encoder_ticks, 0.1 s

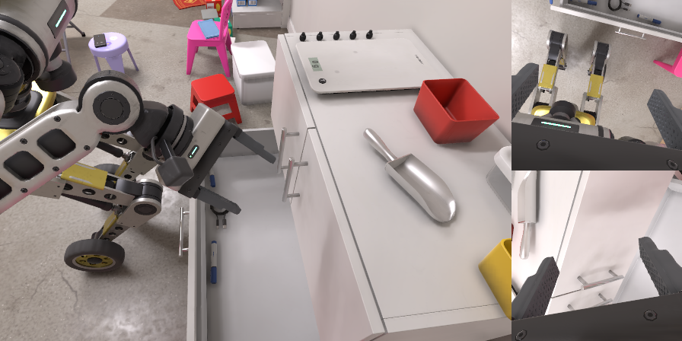R joints 48 89 -28 114 -108 69 -94, 476 -443 580, 73 -11 -68, -62 -54 -58, 81. L joints 159 -12 -127 46 -11 111 -130, 337 -53 800, 0 0 -100, 0 -100 0, 110. Torso joints 176. Camera 446 -702 942, 9 61 -79, 99 -12 3
2597,3065,1730,3343,817,2832,981,81,3855,1911,607,2574,1925,3312,566,110,176

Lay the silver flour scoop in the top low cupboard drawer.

2715,2874,1686,3239,683,2960,982,77,3854,1912,607,2574,1925,3312,566,110,176
